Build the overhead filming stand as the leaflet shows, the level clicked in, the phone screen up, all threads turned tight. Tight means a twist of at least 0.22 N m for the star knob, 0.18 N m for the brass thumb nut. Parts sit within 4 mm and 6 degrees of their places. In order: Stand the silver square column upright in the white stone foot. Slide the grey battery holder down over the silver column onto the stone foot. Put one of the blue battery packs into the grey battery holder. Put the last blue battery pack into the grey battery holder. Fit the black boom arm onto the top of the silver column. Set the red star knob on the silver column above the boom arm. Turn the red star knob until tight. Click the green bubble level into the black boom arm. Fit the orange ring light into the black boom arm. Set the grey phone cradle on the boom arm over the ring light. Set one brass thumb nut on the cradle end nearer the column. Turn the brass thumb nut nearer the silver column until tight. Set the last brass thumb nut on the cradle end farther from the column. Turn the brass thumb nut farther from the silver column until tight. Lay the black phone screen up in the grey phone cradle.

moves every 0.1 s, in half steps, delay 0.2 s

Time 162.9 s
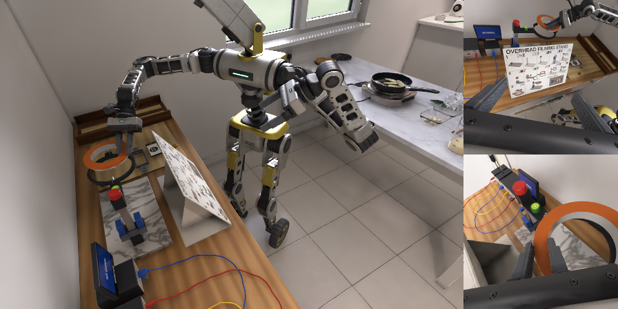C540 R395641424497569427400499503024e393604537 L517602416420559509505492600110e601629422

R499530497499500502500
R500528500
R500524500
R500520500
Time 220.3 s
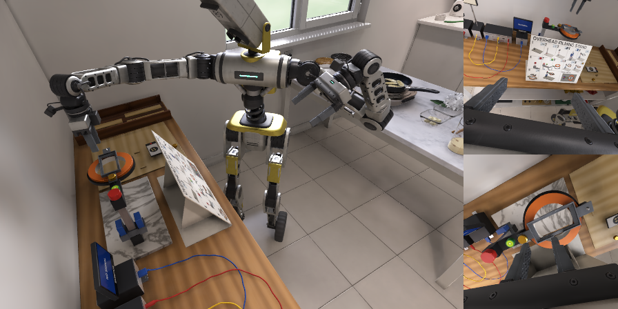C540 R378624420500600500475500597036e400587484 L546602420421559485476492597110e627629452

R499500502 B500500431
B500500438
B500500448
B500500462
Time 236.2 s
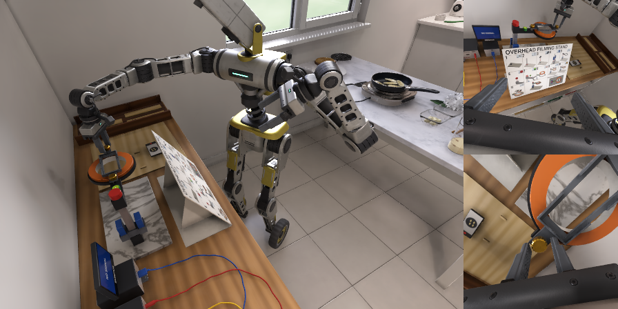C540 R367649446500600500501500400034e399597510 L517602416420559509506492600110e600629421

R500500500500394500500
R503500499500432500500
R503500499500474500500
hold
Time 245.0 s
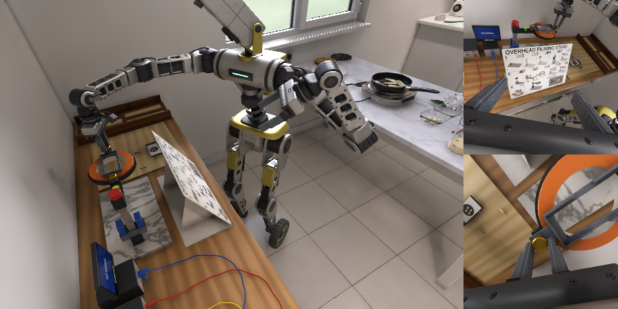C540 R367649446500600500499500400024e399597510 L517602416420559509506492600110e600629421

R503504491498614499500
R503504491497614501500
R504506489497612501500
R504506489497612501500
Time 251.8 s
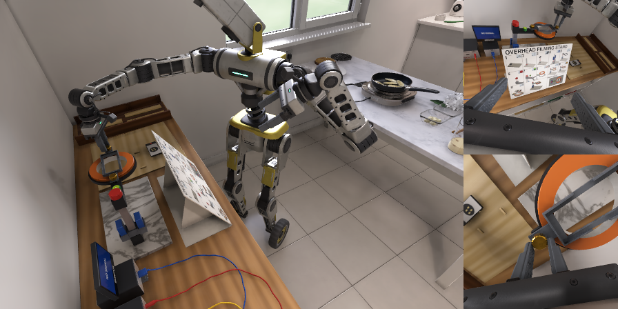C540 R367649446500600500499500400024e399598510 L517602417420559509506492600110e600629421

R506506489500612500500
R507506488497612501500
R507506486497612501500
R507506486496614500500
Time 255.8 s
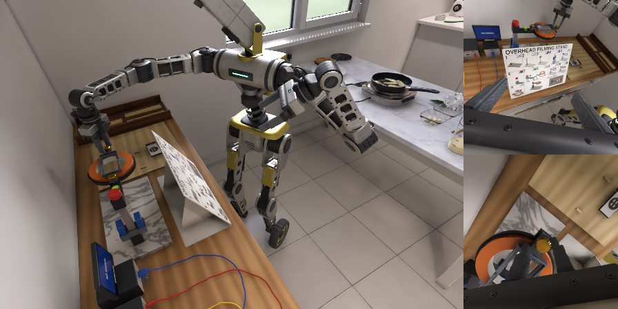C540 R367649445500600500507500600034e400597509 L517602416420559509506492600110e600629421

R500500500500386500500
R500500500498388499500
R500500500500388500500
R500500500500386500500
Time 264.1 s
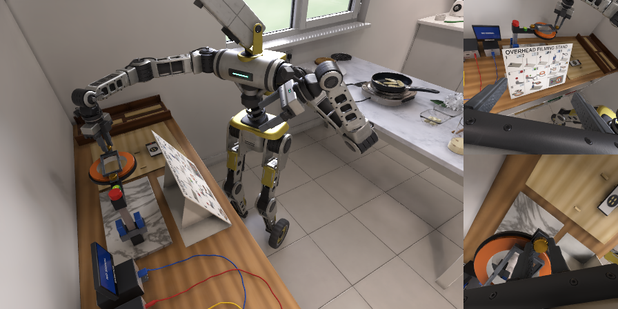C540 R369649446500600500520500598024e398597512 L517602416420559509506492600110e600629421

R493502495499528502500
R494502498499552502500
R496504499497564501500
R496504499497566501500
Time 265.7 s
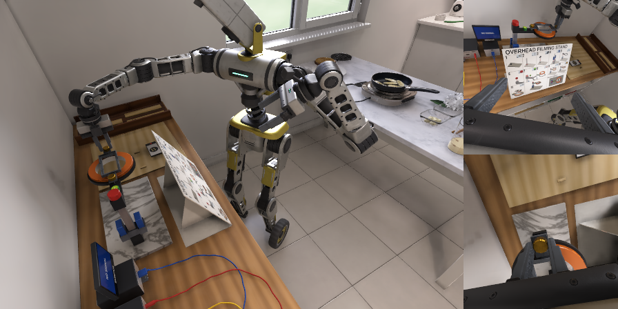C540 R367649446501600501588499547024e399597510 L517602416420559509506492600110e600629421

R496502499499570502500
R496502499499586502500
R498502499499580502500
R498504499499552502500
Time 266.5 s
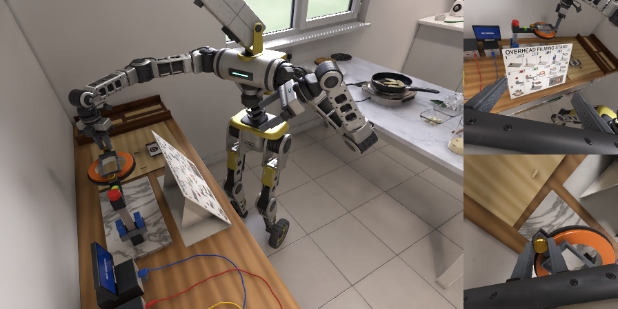C540 R367649446501600500599499486024e399597510 L517602416420559509506492600110e600629421

R492502497
R489500494
R486500493
R485502494
R485502494
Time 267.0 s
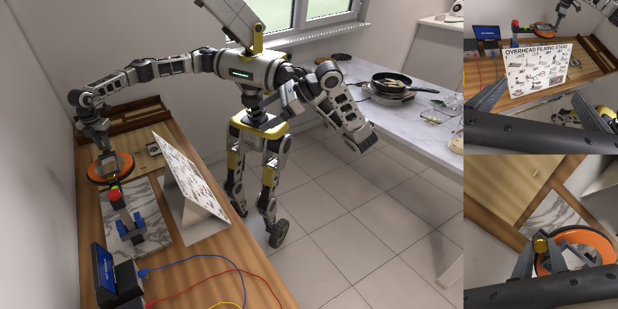C540 R367649445501600501599499486024e400597509 L517602416420559509506492600110e600629421

hold
hold
R494504500
R499504504
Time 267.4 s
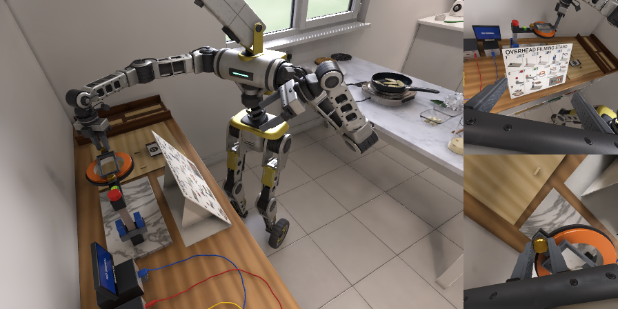C540 R366648444501600501599499486024e401597506 L517602416420559509506492600110e600629421

R502504505
R502504505499500502500
R502504505
R500504504
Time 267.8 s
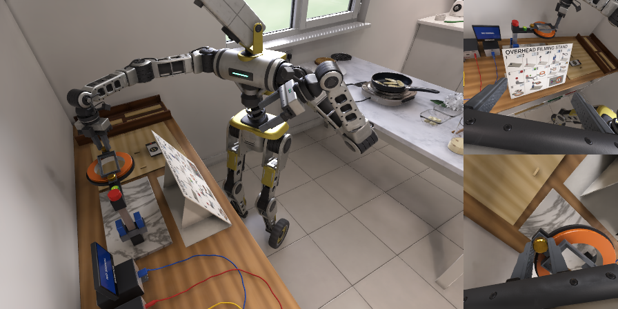C540 R367648445501600500599499486024e400597508 L517602416420559509506492600110e600629421

hold
hold
hold
R497502501501500503510
hold
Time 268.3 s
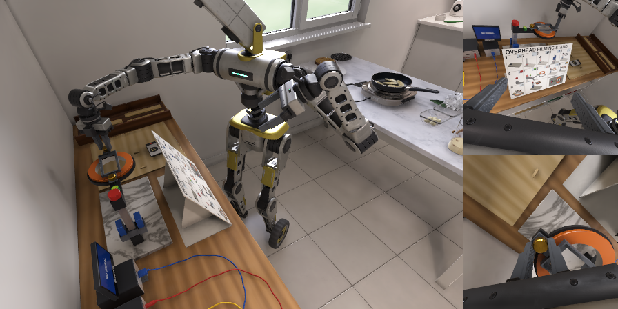C540 R367649445501600500599499486024e399597510 L517602416420559509506492600110e600629421

hold
hold
R501496498
R501492498
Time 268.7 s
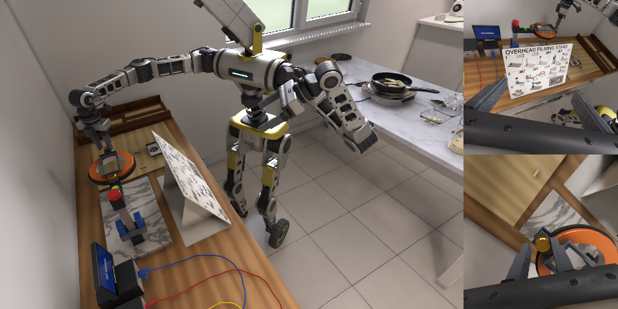C540 R367649446500600500599500486034e399597510 L517602416420559509506492600110e600629421

R500492500500474500500
R500496500498432499500
R500498500498400499500
R500500500500390500500
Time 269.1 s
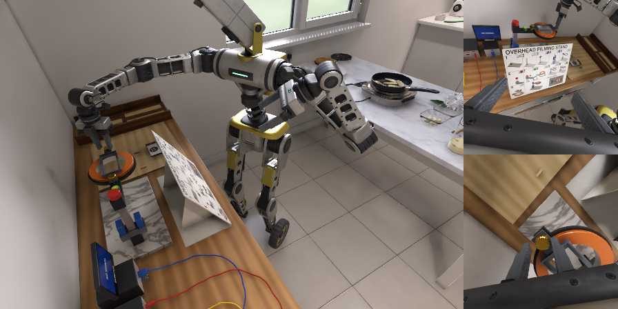C540 R367648446500600500600500500034e399596510 L517602416420559509506492600110e600629421

R500500500500388500500
R500500500500388500500
R500500500500386500500
R500500500500386500500
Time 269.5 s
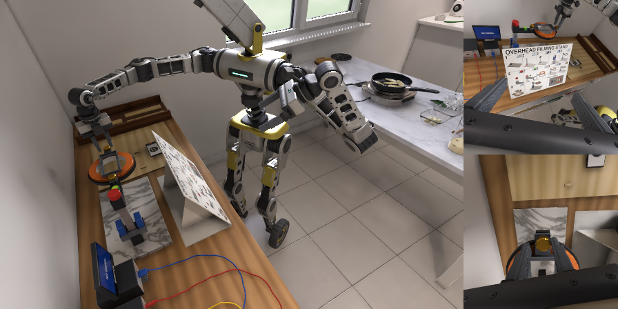C540 R367648445500600500570500571034e399596510 L517602416420559509506492600110e600629421

R500500500500388500500
R500500500500388500500
R500500500500388500500
R500500500500388500500
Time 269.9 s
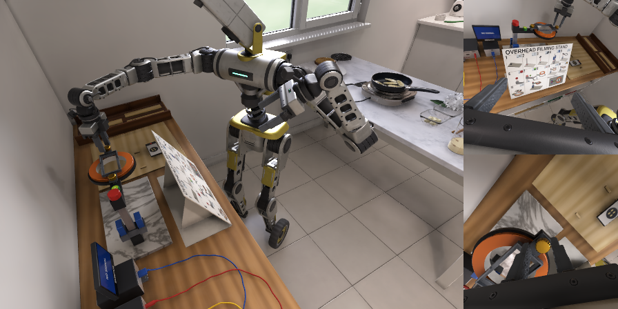C540 R367648446500600500495500600034e399597510 L517602416420559509506492600110e600629421

R500502500500388500500
R500502500500388500500
R500500500498386499500
R500500500498386499500
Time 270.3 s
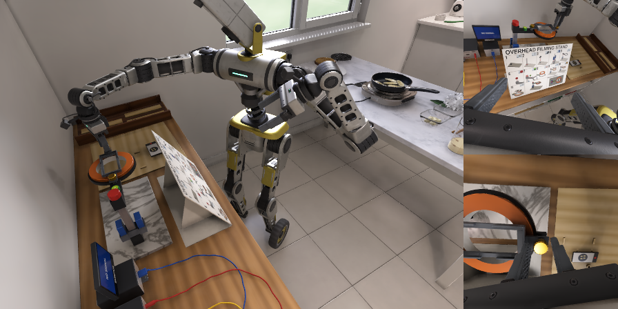C540 R367648446500600500424500564034e399597510 L517602416420559509506492600110e600629421

R500500500500388500500
R500500500500388500500
R500500500500388500500
R499500502500388500500
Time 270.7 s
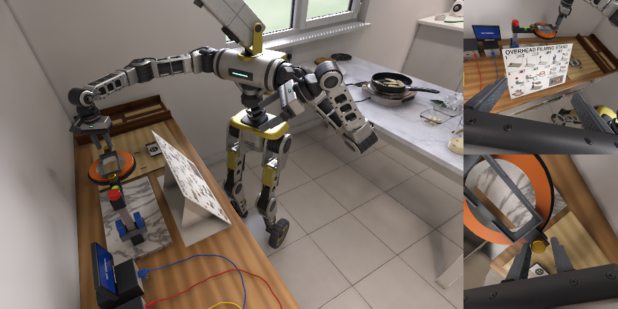C540 R367648446500600500401500487034e399597510 L517602416420559509506492600110e600629421

R499500502500388500500
R500500500500388500500
R501500498500388500500
R501500498500388500500
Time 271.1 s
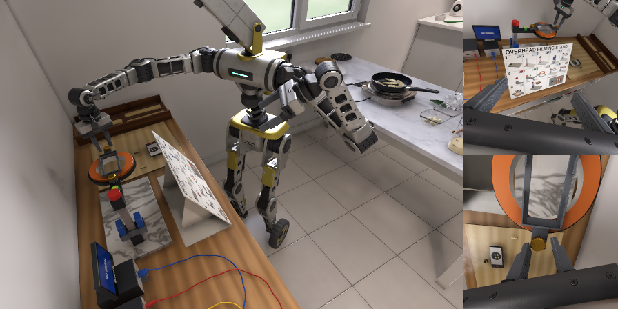C540 R367648446500600500442500419034e399597510 L517602416420559509506492600110e600629421

R500500500500388500500
R500500500500386500500
R500500500500386500500
R500500500500388500500
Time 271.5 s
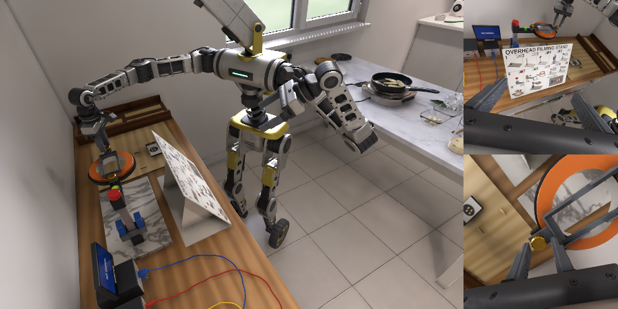C540 R367648446500600500520500402034e399597510 L517602416420559509506492600110e600629421

R500500500500414500500
R500500500500456500500
hold
hold
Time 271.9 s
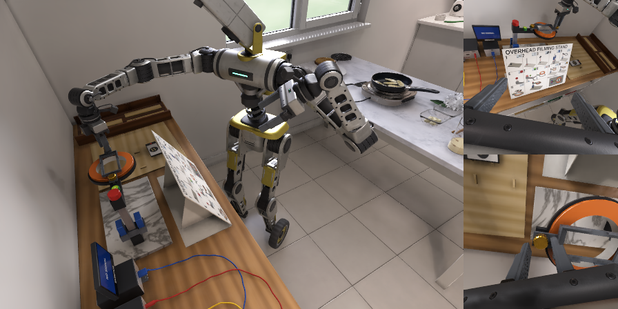C540 R367648445500600500575500434034e399597510 L517602416420559509506492600110e600629421

R503502503
R507504505
R505504504
R501506503
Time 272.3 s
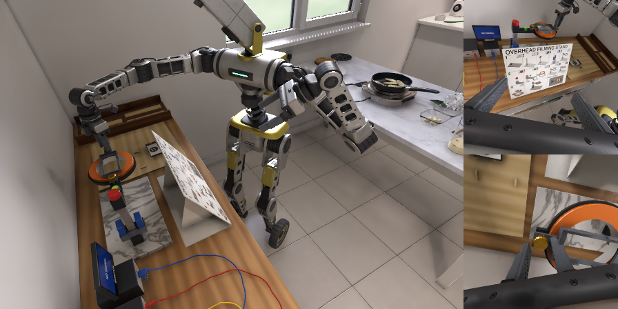C540 R368648446500600500579500439034e399597510 L517602416420559509506492600110e600629421

hold
hold
R500500500500500500466
hold
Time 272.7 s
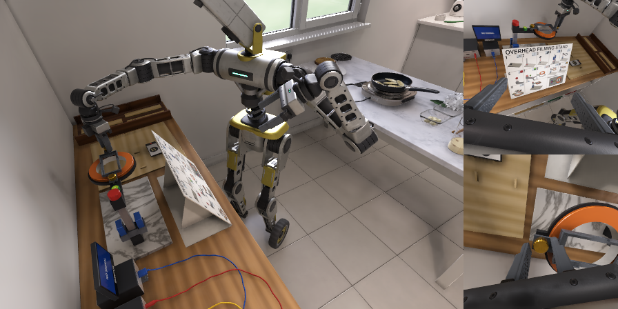C540 R368649446500600500579500438034e399598512 L517602416420559509506492600110e600629421

hold
hold
R500500500500506500500
R500500500500544500500
R500500500500584500500
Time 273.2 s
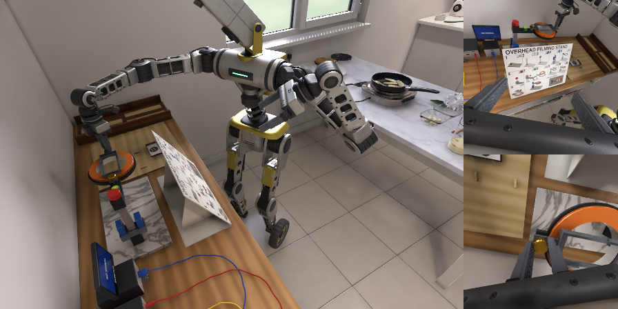C540 R368649446500600500579500438025e399598512 L517602416420559509506492600110e600629421

R498502499500604500500
R498502499500608500500e502492501
R500502500500610500500
R500502500500610500500
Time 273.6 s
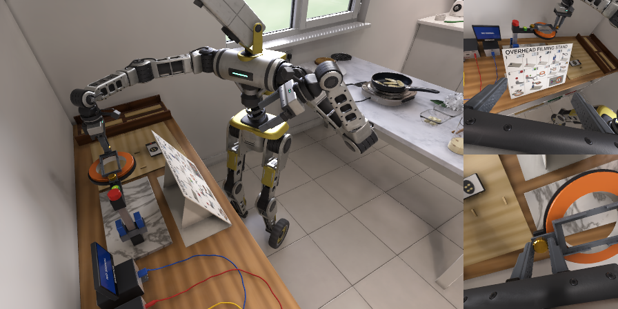C540 R368649446500600500530500405025e399598511 L517602416420559509506492600110e600629421

R500502500500608500500
R498502499499608502500
R498502499499610502500
R498502499499602502500
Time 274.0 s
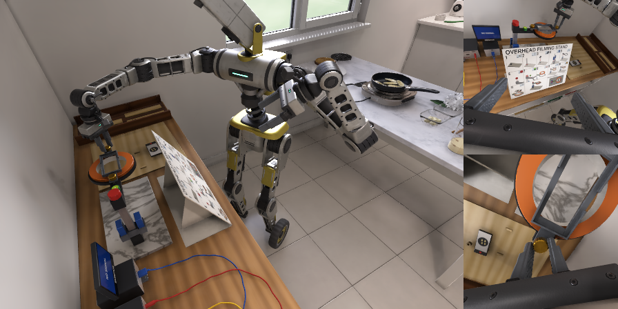C540 R368649446501600501453501412025e399597511 L517602416420559509506492600110e600629421

R498502499499564502500
R498502499499524502500
hold
hold
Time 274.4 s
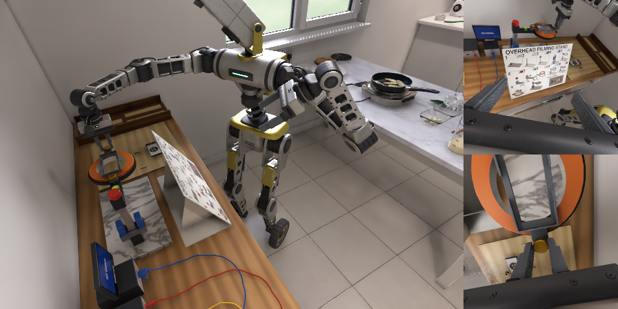C540 R368649446501600501412501452025e399597511 L517602416420559509506492600110e600629421

R498502499499540502500
R498502499499582502500
R498502499499600502500
R498502499499600502500
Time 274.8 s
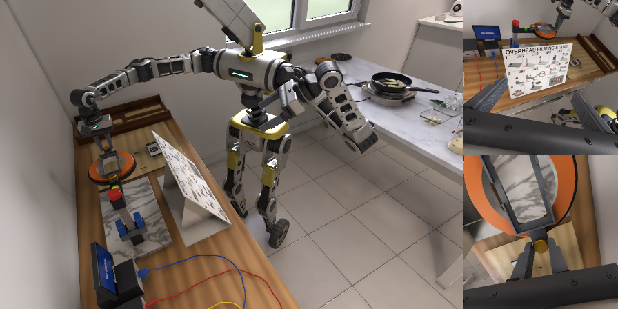C540 R368649446501600500404501471025e399597511 L517602416420559509506492600110e600629421

R498502499499600502500
R498502499501600503500
R498502499501600503500
R498502499501600503500
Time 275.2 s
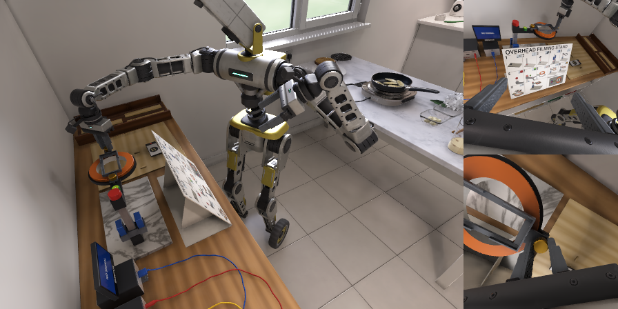C540 R368649446501600499409501542025e399597511 L517602416420559509506492600110e600629421

R498502499502600501500
R500502500502594501500
R500502500502560501500
hold
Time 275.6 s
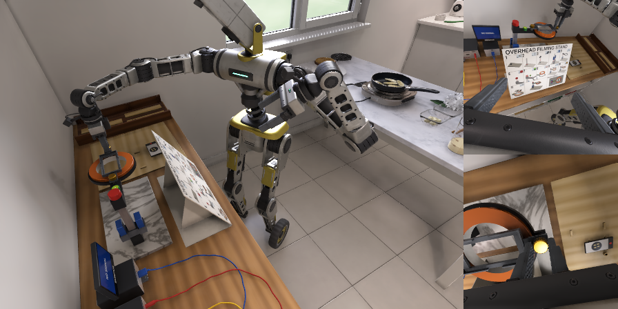C540 R368649446501600499460501592025e399597512 L517602416420559509506492600110e600629421

hold
hold
R500502500502542501500
R500502500502584501500
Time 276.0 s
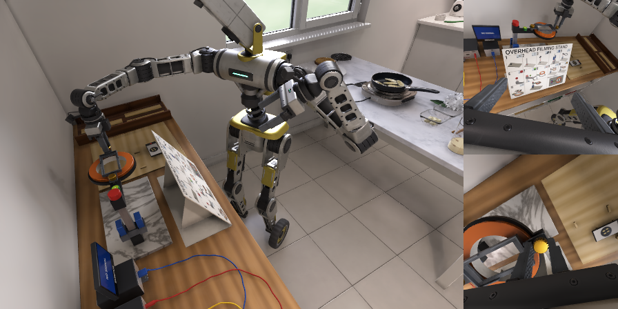C540 R368649446501600500477501597025e399597512 L517602416420559509506492600110e600629421

R500502500502600501500
R498502499500602500500
R501502498500604500500
R501502498500604500500
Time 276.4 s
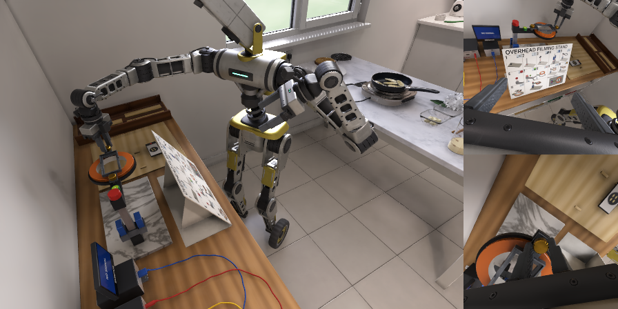C540 R368649446500600500533500594025e399597511 L517602416420559509506492600110e600629421

R499502497500606500500
R498502499500606500500e501494503
R498502499500604500500
R498500499500598500500
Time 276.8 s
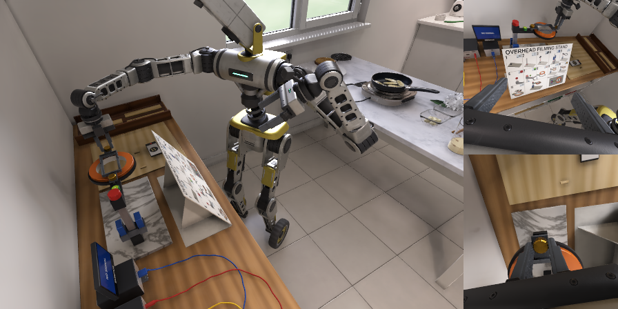C540 R368649446500600500588500547025e399598511 L517602416420559509506492600110e600629421

R500500500500562500500
R500500500500524500500
hold
hold
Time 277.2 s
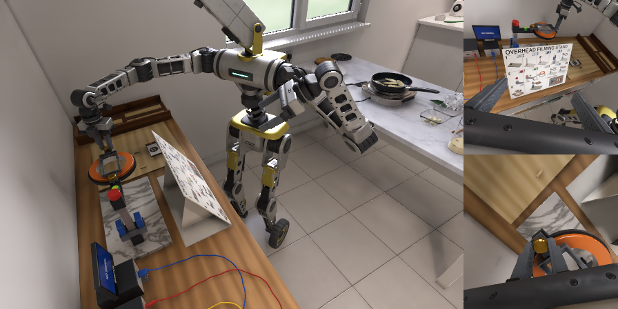C540 R368649446500600500600500497025e399597511 L517602416420559509506492600110e600629421

R498502499500504500510
hold
hold
R500500500
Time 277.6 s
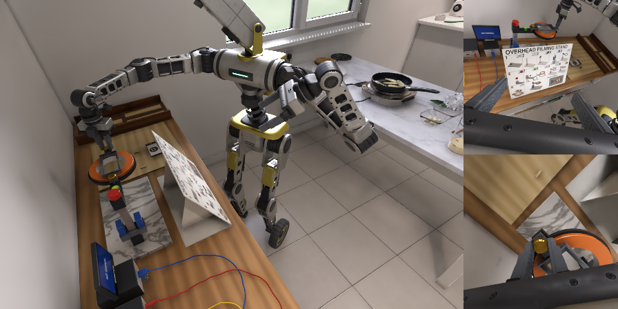C540 R368649446500600500600500494034e399597511 L517602416420559509506492600110e600629421

R500498500500496500500
R500496500500470500500
R501496498500440500500
R501498498500426500500
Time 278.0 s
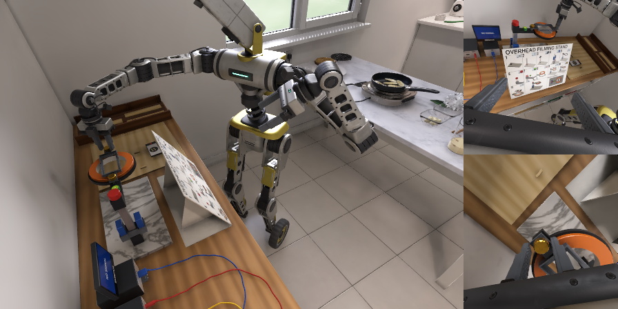C540 R368649446500600500600500497034e399597511 L517602416420559509506492600110e600629421

R497500497500430500500
R491500495500456500500
R486500493500482500500
R482500491
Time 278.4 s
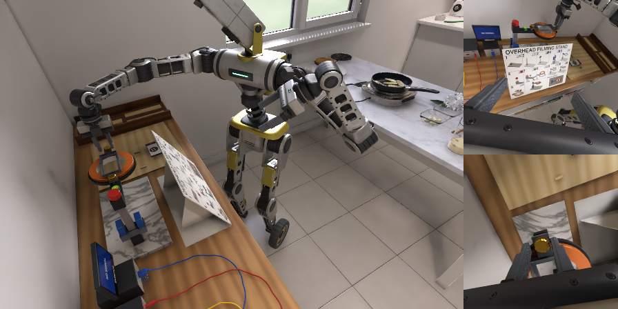C540 R367649446500600500590500544034e399597510 L517602416420559509506492600110e600629421

R480500491
R482502491
R481504493
R481504493
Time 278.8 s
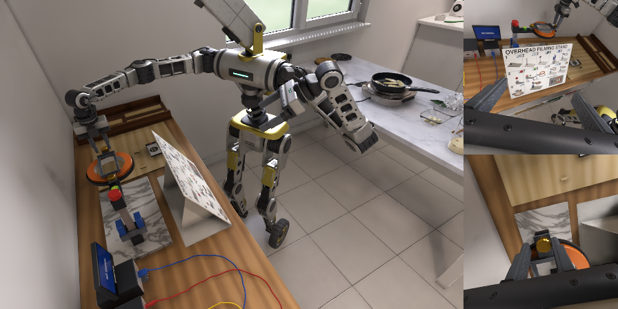C540 R365649444501600501588499548036e401597506 L517602416420559509506492600110e601629421

R484504496499502504500
R490504498
R495506502
R500506504
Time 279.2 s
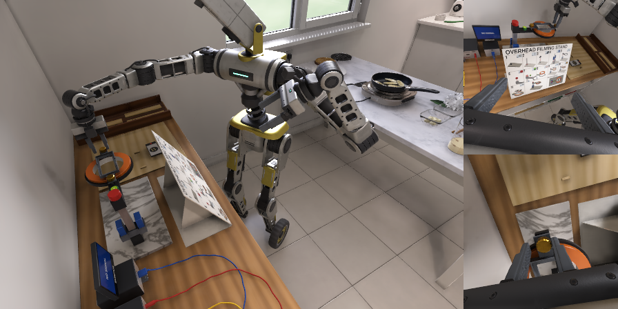C540 R364648443501600501588499548036e403597502 L517602416420559509506492600110e601629421

R504504506
R508502507
R512502509
R512500509
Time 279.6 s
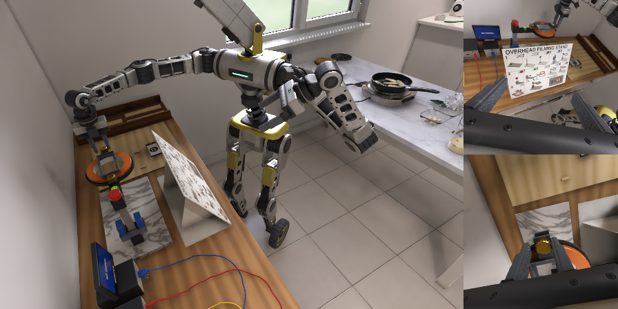C540 R365649444500600500588500547035e401597506 L517602416420559509506492600110e600629421

R509496505
R504490501
R503488499
hold
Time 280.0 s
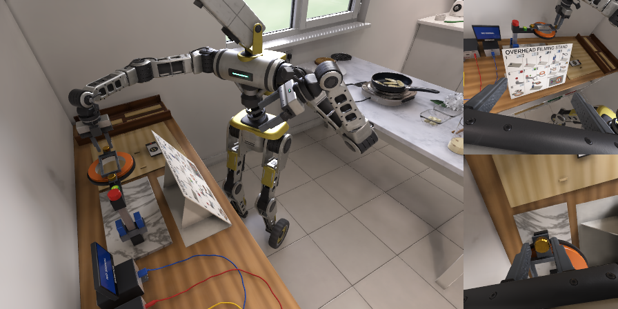C540 R367649446500600500588500547034e399597510 L517602416420559509506492600110e600629421

R500496500
hold
hold
hold
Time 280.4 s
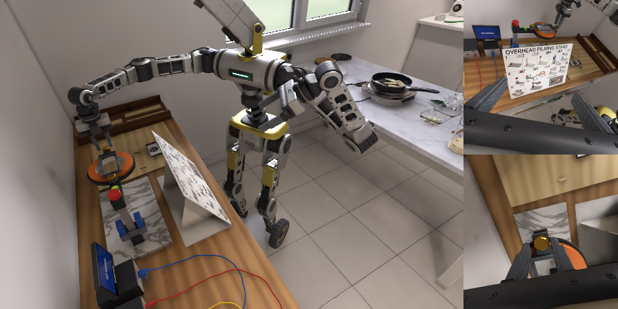C540 R367647445500600500588500547034e399596510 L517602416420559509506492600110e600629421

hold
R500500500500492500500
R500500500500454500500
R500500500500412500500
R500500500500392500500
R500500500500388500500
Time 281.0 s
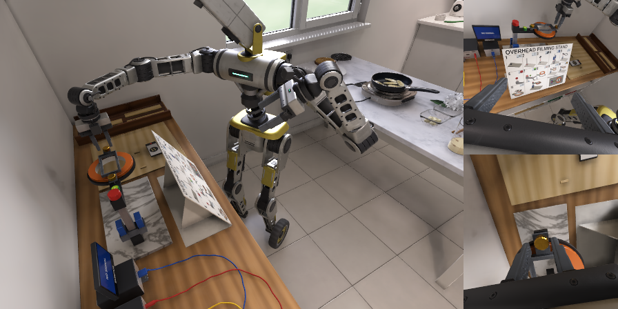C540 R367647445500600500581500559034e399596510 L517602416420559509506492600110e600629421

R500500500500386500500
R500500500500386500500
R500500500500386500500
R500500500500386500500
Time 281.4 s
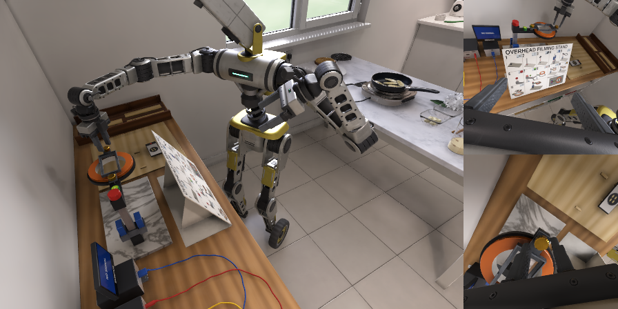C540 R367647445500600500514500599034e399596510 L517602416420559509506492600110e600629421

R500500500500386500500
R500500500500386500500
R500500500500386500500
R500498500500394500500
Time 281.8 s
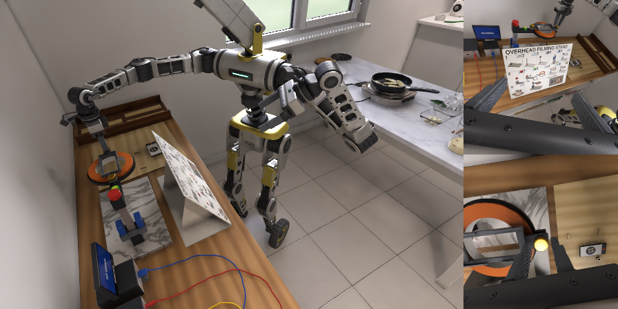C540 R367647445500600500436500577034e399596510 L517602416420559509506492600110e600629421

R500490500500432500500
R499484504498472499500
R495498519494484500500
R491522537489478500500
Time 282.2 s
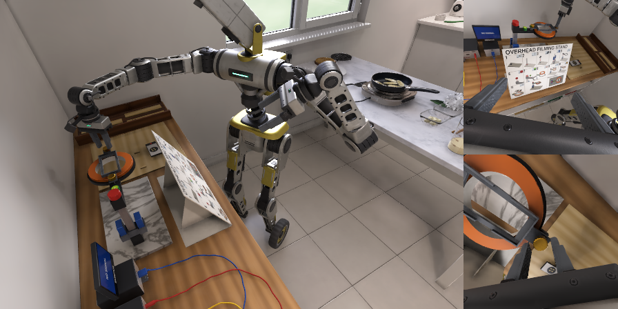C540 R367646446500600500401500517034e399596510 L517602416420559509506492600110e600629421

R488552551485470501500
R487570553481466499540
R489580558482466498540
R491582559480466497540
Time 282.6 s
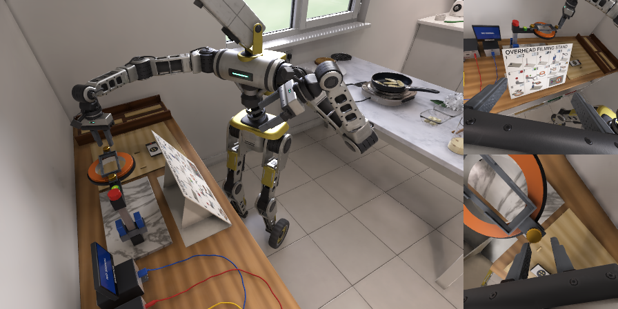C540 R366648451500600494400500504034e395599522 L517602416420559509506492600110e600629421

R494582564476468495500
R495580566475470493500e505528585
R499576572474472490500e508520577
R503574573472476490500
